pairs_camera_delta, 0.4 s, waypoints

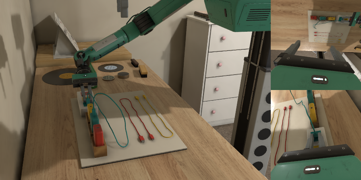R -213 39 1197, 21 88 -43, -96 10 -25, 16. L -40 -241 813, 0 92 40, -15 -40 91, 110. Base. Camera 591, 0 -92 -40

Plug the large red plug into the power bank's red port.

R: position x=-3 y=-17 z=+4 rotation rx=-0.1 ry=+0.3 rz=+0.1 grip=+18 | L: position x=+11 y=+59 z=+36 rotation rx=-0.5 ry=-5.4 rz=-0.3 grip=-76 | base forward=+0 left=+0 turn_left=+0.0
